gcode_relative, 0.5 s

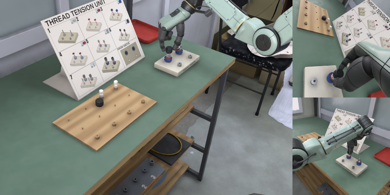R 672 2 94, 0 0 -100, 57 82 0, 16, tips 20 32 150, 21 81 151, 8 54 84, -13 51 75. Camera 4 1029 721, 48 -64 -59, -77 -63 6

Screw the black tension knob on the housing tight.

G91 G1 X0.0 Y0.0 Z-0.4 A0.0 B0.0 C0.0 S1.9
M100 (thumb) -16.6 12.2 -0.9
M100 (index) 15.7 -11.7 -1.0
